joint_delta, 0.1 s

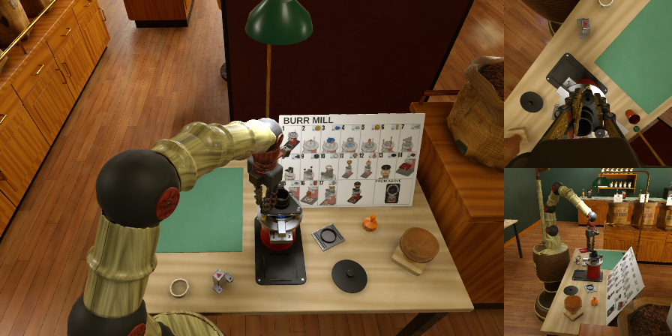R joints 59 -1 28 97 0 57 -166, 289 -428 250, 0 0 -100, 95 30 0, 26. Torso joints 144. Base. Camera -230 -119 1084, 59 -31 -75, -47 -88 -1

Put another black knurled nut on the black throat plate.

R501502503501500494499489
